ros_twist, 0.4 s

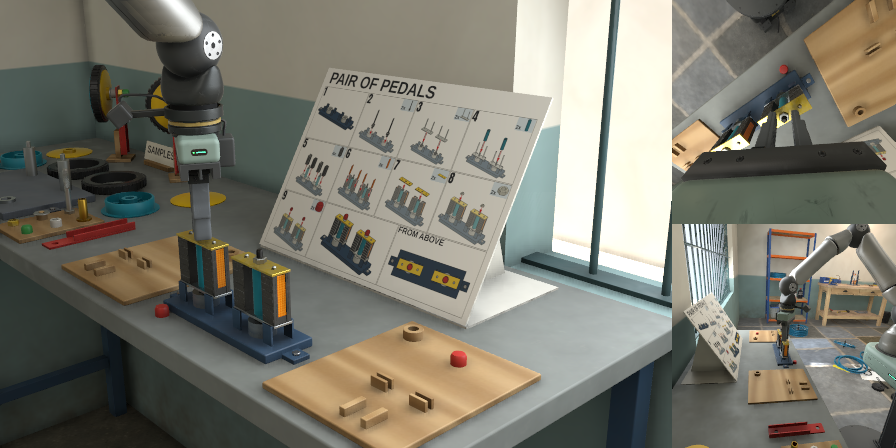R 487 -151 876, 0 0 -100, 49 87 0, 20. Camera -54 -1015 1196, 63 71 -30, 75 -67 -1

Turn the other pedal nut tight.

twist: {linear: {x: 0.000, y: 0.000, z: 0.000}, angular: {x: 0.00, y: 0.00, z: -0.01}}
gripper: {position: 0.008}
